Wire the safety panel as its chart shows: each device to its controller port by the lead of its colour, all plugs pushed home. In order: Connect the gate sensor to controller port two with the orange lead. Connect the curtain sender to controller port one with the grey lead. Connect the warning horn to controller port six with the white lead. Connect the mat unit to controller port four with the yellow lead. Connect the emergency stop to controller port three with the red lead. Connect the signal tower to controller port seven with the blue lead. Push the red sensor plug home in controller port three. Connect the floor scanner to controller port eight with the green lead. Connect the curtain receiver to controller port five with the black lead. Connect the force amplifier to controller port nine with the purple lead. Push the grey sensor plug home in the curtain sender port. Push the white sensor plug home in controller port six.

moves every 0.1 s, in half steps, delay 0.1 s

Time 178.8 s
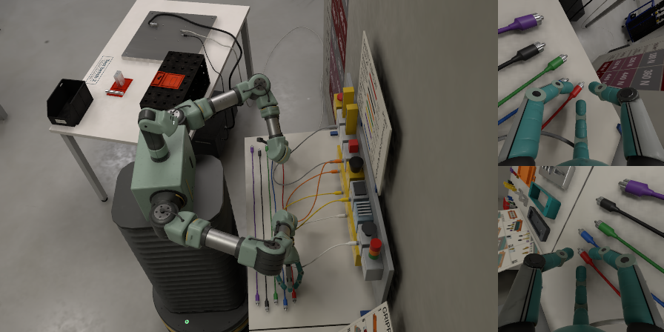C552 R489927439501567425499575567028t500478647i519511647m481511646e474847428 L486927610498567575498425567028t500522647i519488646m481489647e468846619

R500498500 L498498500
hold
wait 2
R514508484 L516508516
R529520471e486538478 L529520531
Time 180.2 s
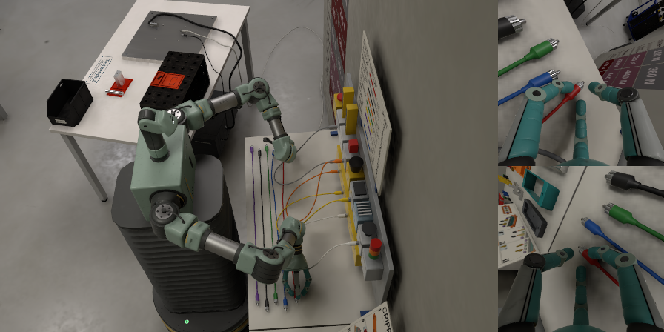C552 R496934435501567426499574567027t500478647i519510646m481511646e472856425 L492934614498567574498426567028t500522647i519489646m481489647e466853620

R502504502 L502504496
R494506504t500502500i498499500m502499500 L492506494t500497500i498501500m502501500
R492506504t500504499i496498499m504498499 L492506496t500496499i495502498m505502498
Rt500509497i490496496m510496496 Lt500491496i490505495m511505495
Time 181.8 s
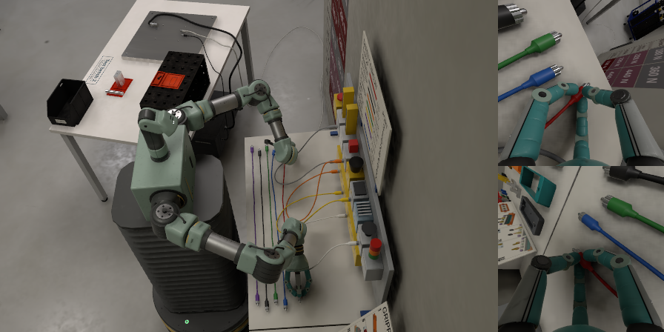C552 R497936436501567426499574567009t500490643i513505645m487505645e473857426 L493936613498567574498426567009t500510644i513495645m487495645e467854619

R498482502 L498482498m515506493e498498504
R498468504 L498466496
R498452508t500506497 L496452492t500494497
R498452508 L498452490m515506492
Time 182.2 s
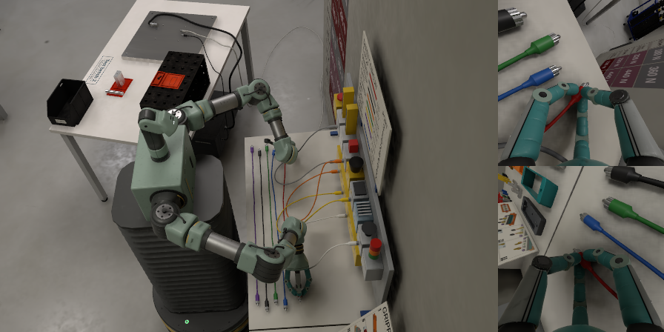C552 R497933436501567426499574567008t500492643i513505645m487505645e473853426 L493932613498567574499426567008t500508643i513495645m487495645e467851620

R498468506 L498468492
Rm515495492
hold
L498496500i485507492
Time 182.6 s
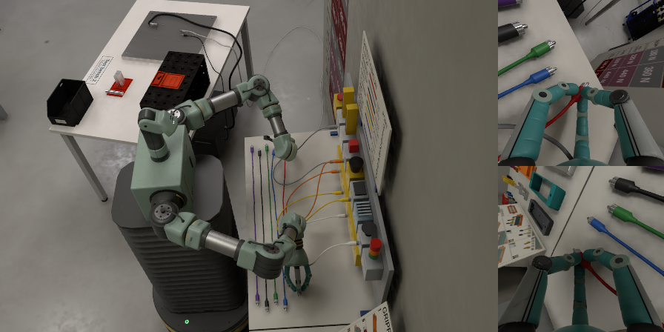C552 R497928437502567426499574567008t500492643i513505645m487505645e474850426 L493928612498567574498426567008t500508643i513495645m487495645e467848620

R498496500
R488488502500498500500 L488488498500502500500
R474474505500494500500 L476474494500506500500
R452454511500486500500 L454454487500512500500
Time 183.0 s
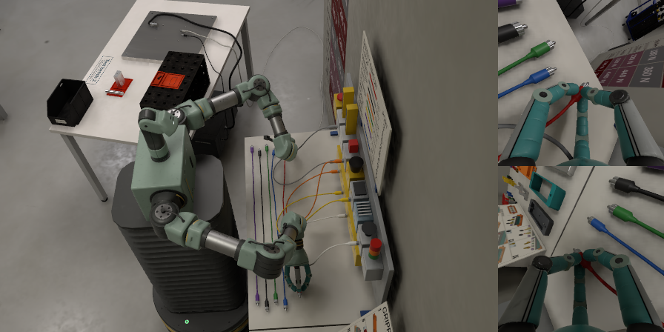C552 R496927438502567426499574567008t500492643i513505645m487505645e474848426 L492927612499567574499426567008t500508643i513495645m487495645e467847620

R432432515500478500500e498442492 L434432483500518500500e500468504
R422420522500474500500e500430500 L424420481500522500500e490430512
R423420531500470500500e504426518 L426418481498524500500
R441430549498468500500e513438540 L444422485498526500500
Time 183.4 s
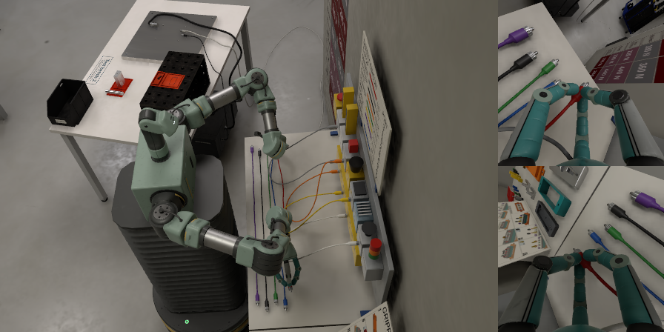C552 R485916441512567427490574567008t500492643i513505645m487505645e473836426 L481916609507567574506426567008t500508643i513495645m487495645e465835623

R463444569498464500500e523448566 L466434491500530502500
R488458590498462502500e526470585 L492444500500532502500
R508466608500458502500 L512450504500536502500
R520474620500456502500 L522456506500536502500
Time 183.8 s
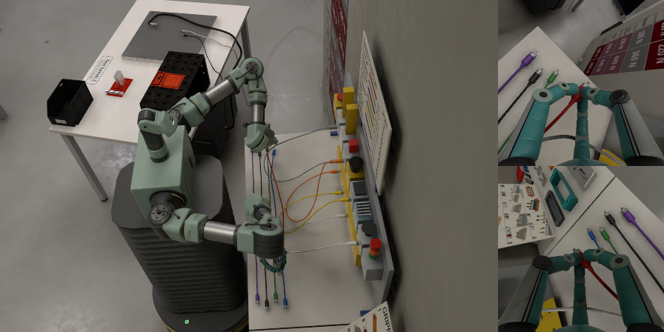C552 R480906453528567431475574562008t500492643i513505645m487505645e477828439 L477904607521568570519427565008t500508643i513495645m487495645e461827626

R524476624500456500500e522496594 L526458507500538502500
R526478623500456500500 L528458507498538502500
R524478620500454500500 L528458507498538500500
R526480621500454500500 L528458507498538500500
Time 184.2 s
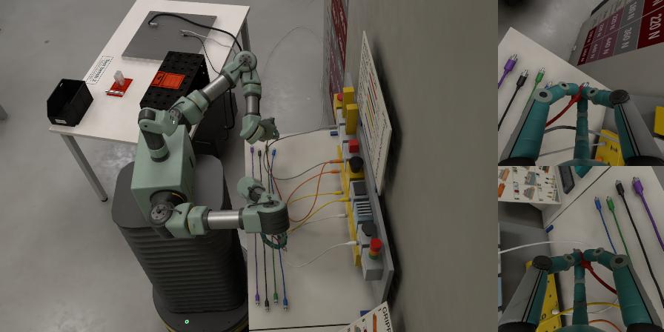C552 R485902476545567441459574553008t500492643i513505645m487505645e481827457 L482897608535569563535428560008t500508643i513495645m487495645e454827636

R526478621502454498500 L528458507500538500500
R526478621502454498500i485494492 L528456507500540500500
R526478621502454500500 L528456507500540500500
R526476621500454500500e501514546 L528456507498540500500
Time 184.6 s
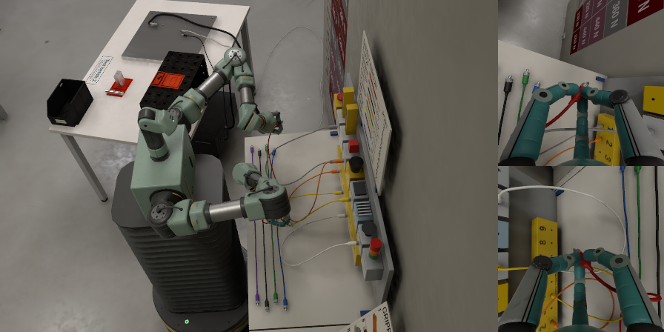C552 R490899498560567456446574539008t500492643i513505645m487505645e481828469 L488890610549570552549428550008t500508643i513495645m487495645e443832646

R526478619500454500500e501526540 L528456509498538500500
R526476619502454498500 L528456509498538500500
R526478619502454500500e504550524 L528456507500538500500
R530480615502454500500e502556524 L530458505500540500500
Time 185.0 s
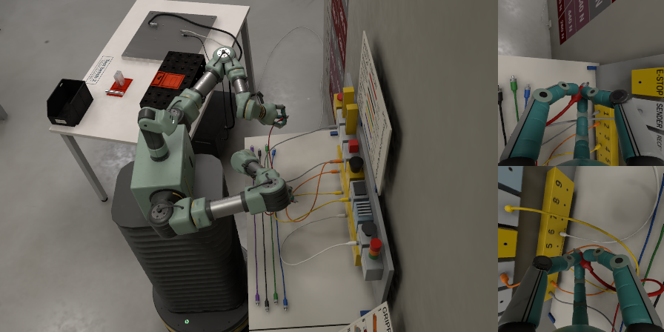C552 R496895521570567475437574523008t500492643i513505645m487505645e481833476 L494883611559571539559429539008t500508643i513495645m487495645e432836654

R534486609500456498500e502572520 L536460505500540498500
R544500597500464496500 L546464507500540496500
R559520577502472496500 L560470505502540494500
R577540558502480494500 L576476503502538492500
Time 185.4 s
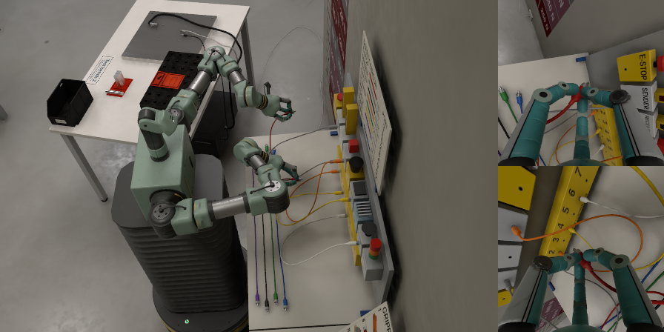C552 R503894541574567492434575506008t500492643i513505645m487505645e481846480 L501877612567570523566429524008t500508643i513495645m487495645e424838657

R591558538502488492500 L590484502502538490500
R598572524500494492500e484596500 L596490502502534488500
R596578516500496492500 L594494502502528488500
R588578510 L588502500502520490500
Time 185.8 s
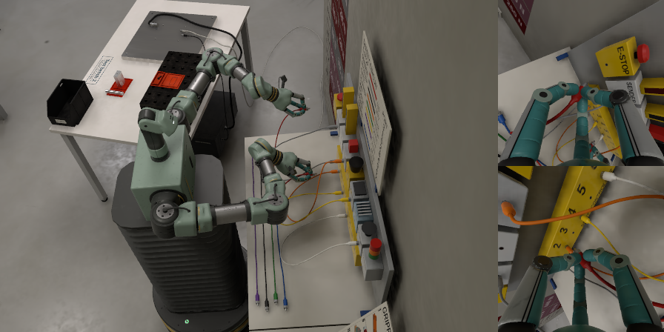C552 R519904548577564497436577502008t500492643i513505645m487505645e479863480 L518874613575566509565425508008t500508643i513495645m487495645e425841657

R580576504502498494500 L580514498
R568566499 L566524497
R550552497 L550528497
R532532497 L530524497500500498500
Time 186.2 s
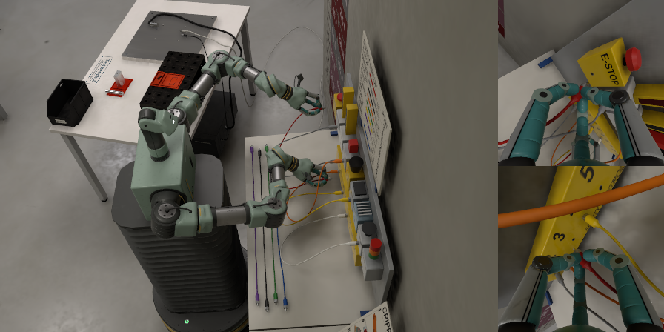C552 R534918550578562498438578501008t500492643i513505645m487505645e477868483 L532877613577564504564423503008t500508643i513495645m487495645e432843654

L512512498
hold
hold
hold
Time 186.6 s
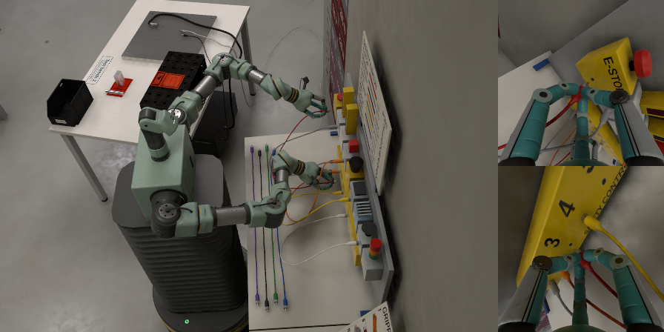C552 R536921550578562498438578502008t500492643i513505645m487505645e476869483 L535880613578563504563422503008t500508643i513495645m487495645e433844653

hold
R498498498
hold
R496498496 L498496496
L496494494
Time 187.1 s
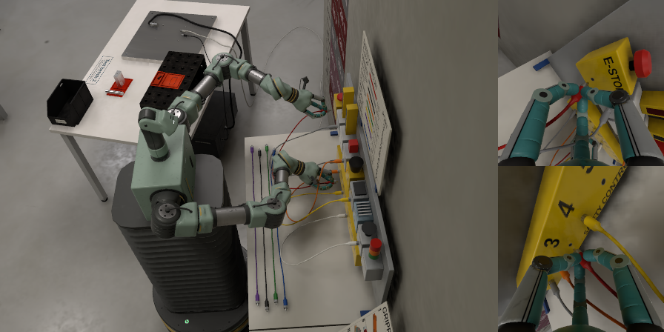C552 R537921550578562498438578502008t500492643i513505645m487505645e476869483 L535880613578563504563422503008t500508643i513495645m487495645e433844653

hold
hold
L498496498
hold
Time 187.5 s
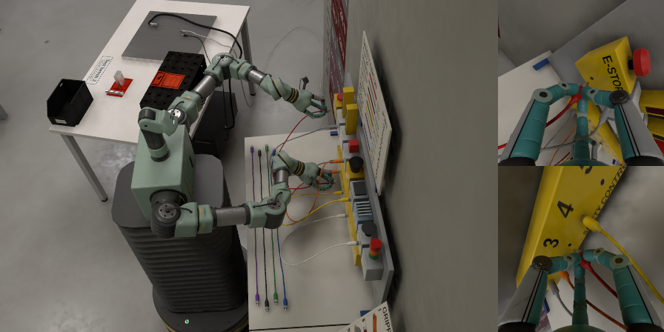C552 R536921549578562498438578502008t500492643i513505645m487505645e476869483 L535880613578563504563422503008t500508643i513495645m487495645e433844653

R500496498t500507496i483492490m517493490 L500496498t500492496i482508490m518508490
R508494500500502504500t500510495i480491488m520491488 L506496498500500506500t500489494i479509487m521509487
R516492500498502508500 L514494496500500510500i479510487
R518490500500502508500m521491488 L518492498m522509487
R516494498i480490487 L516494496
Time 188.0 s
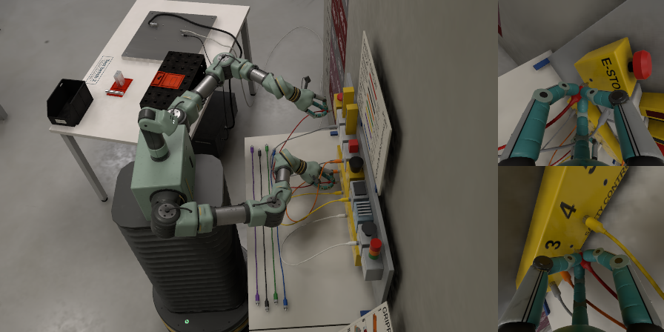C552 R539921550576565497435576502007t500493643i512505645m487504645e477868484 L537880613575566504566425504007t500507643i512495645m487496645e436843651

R512496496m521491487 L512494498
R512496496500500500500 L510496498t500491495m521509487
R510496496i482493489m518493488 L510496500i480509488
R514496496t500504497i482494490m518494489 L512498498
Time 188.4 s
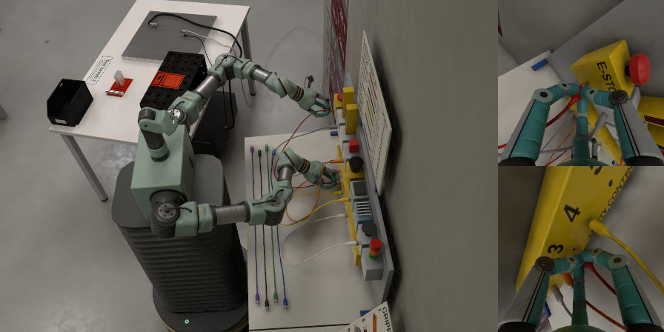C552 R541920550575566497434575502001t500497641i511502644m489502644e477867485 L539879613575566504566425504006t500507643i513495645m487496645e437843650

R514498496i483495490m517495490 L512498498t500492496i481508489m520508488
R512500494t500503498i483495491 L512500498
R510498494m516495490
Lt500494497i481508489m518509489
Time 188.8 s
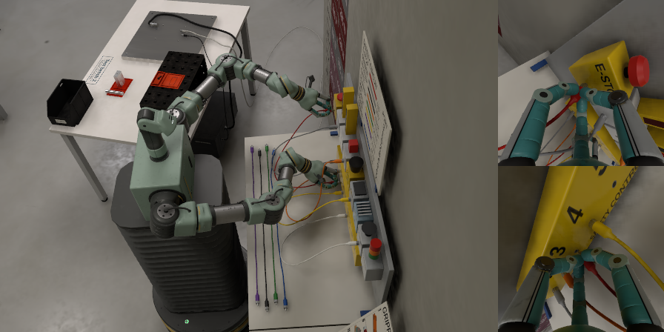C552 R542920550575566497434575502002t500496641i512502644m489502644e476867486 L540879613575567504566425504006t500506643i513495645m488494645e438843650

Rt500501500i486497493m513497493 Lt500495497i482507490
Rt500497503i496500499m504501499 Lm517509489
Rt500493504i501503501m499503502 Lt500496498
Rt500491504i503504502m497505502
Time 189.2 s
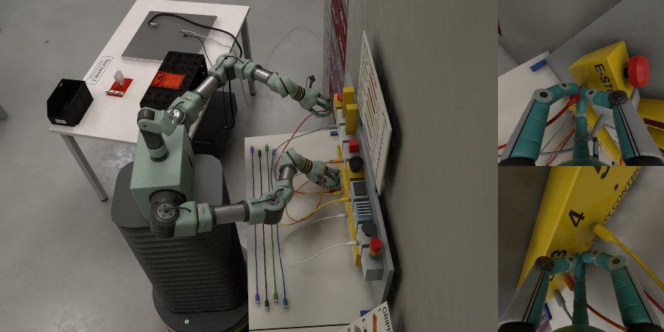C552 R543920549576565497435576502002t500494643i510503645m490504644e476867486 L540879613575567504566425504006t500505642i513495645m487494645e439843650

Rt500492503i502504502m498504502 Lt500495497i480507488m519511488
Rt500496502i502502502m498502502
Rt500499501m500500501 Li479508488m520511487
Rt500500501 Lt500494497m521511487
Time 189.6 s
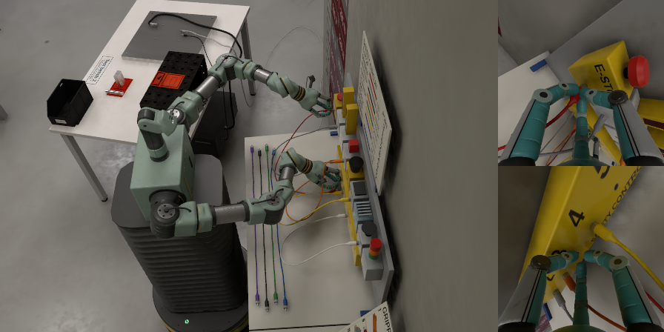C552 R543920549576565497435576502011t500487646i512507647m488507646e477867486 L540879613575566504566425504006t500505642i512495645m487495645e439843650

Li479508487m522511486
Li478508487
Rt500496500i503501500m496501500 Lt500495497i482507490m518509489
Rt500492500i506503500m493504500 L502498498t500498499i493503497m507504497
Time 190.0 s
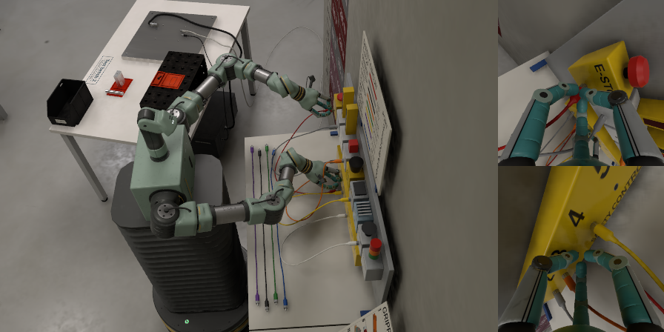C552 R543920549576565497435576502012t500486647i512507647m488507646e477867486 L540879613575566504566425504006t500505642i512495645m487494645e439843650

L500498498500500500500t500501500i501500500m499500500
R500496498t500494500 L498498498t500502500i502499500m498499500
R498496498500500498500t500494501 Lt500504501i502499500m498498500
R490498498500500490500i501501500 L490500498500500492500t500505501i503498500m497498500
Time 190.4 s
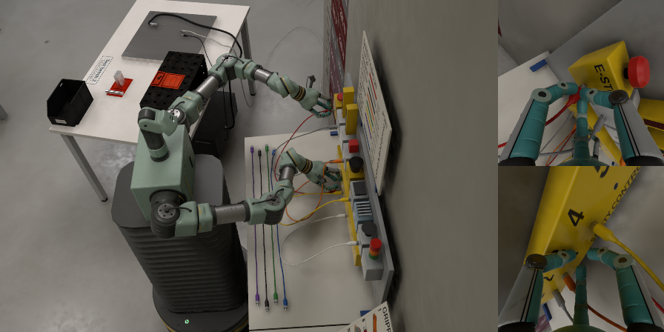C552 R543921549576565497435576502023t500483645i517510647m482511646e477867485 L541879613575567504567425504011t500507642i515494645m485493646e438843650

R480502500500498482500t500493502 L482502498500502484500t500504500
R472506499500496478500t500494503 L474506498500502476500t500506501i502498500m499499500
R470508499500496476500t500498501 L472508497500502474500t500507502i501498500m499498500
R472508497498496476500t500502500 L476508496500502474500t500507503i501498501m499498501
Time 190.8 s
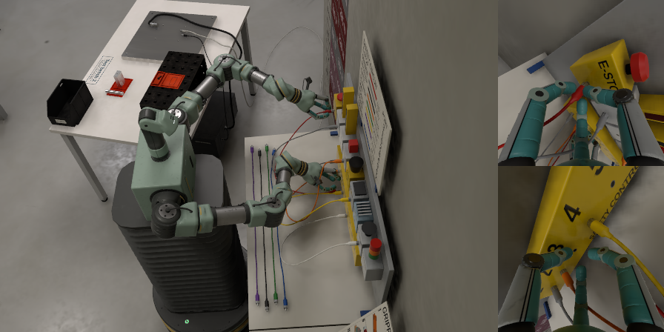C552 R539922550583556499444583501028t500476647i518511647m482511646e476871484 L538881613582557503557418503019t500514644i517492646m483492646e433846653

R476510498498496474500 L480508496500502474500t500506503i501498501
R480510498501496474500 L482508496503502474500
R482510500501496474500t500504500i498498500m502498501 L482508498503502474500t500500501i498500500m502501500
R486508498500498476500t500504499i496497499m503498499e488524508 L486506498501502474500t500497499i496502498m505502498
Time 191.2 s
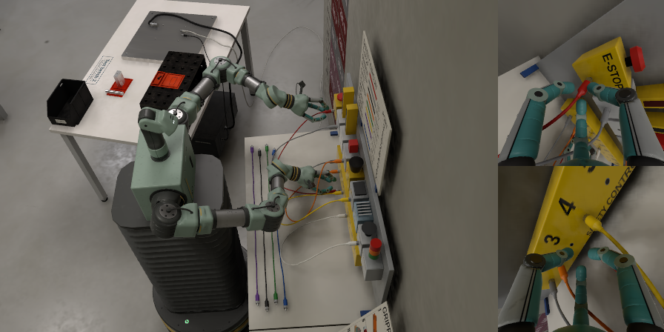C552 R536923550591543500457591500025t500479647i518510647m482511646e474877483 L535882612590544503544410501024t500520647i517490646m482490647e428851655

R490504500500498476500t500503500i498499500m501499500e490516512 L492504498501502474500t500498500i498501500m502501500
R494500498500498484500t500505498i494497497m506497497e494510508 L496502498500502482500t500495498i495503498m506503498
Rt500501500i500501500m500500501 Lt500500501i501500501m500500501
Rt500499500i501501501m500500501 Lm499499501
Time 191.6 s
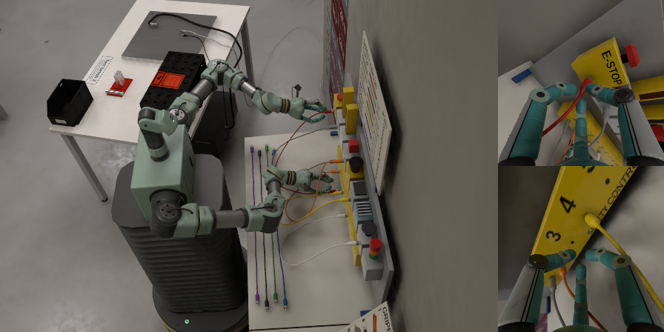C552 R535924550594533502467595499015t500484646i513507645m486508645e473879484 L534883613594533502533406501015t500516646i514492645m487493645e425855656

R498498498500500498500t500501501i500500502m500500502 Lt500499501i500500501m501500501
Rt500504501i497498501m504498501 Lt500495500i497501501m503502501
Ri496498500m505497500 L498496498m504502500
R498496498t500505500i495497500m506497500 Lt500499500i496502500m505503500
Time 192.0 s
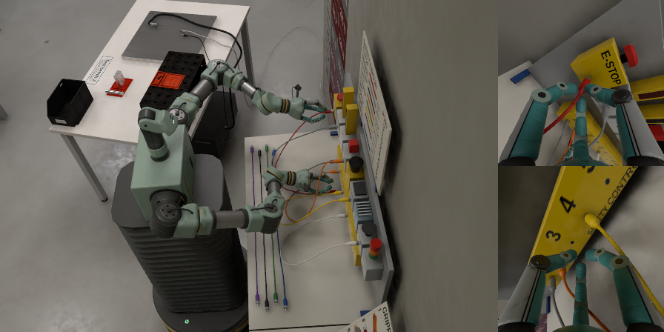C552 R535924550595532502468595499012t500486647i512507647m488507647e472879484 L534883612594533502533406501013t500514647i513492647m488493647e425855656

Rt500504498i494497497m506497497 Lt500499499i499501499m502501499
Rt500503500i497499500m502499500 Lt500495498i495503497m505503497
Rt500501500 Lt500494497i494503496m506503496
Rm499500501 Lt500494498i495503497
Lt500495498i495503498m505503497
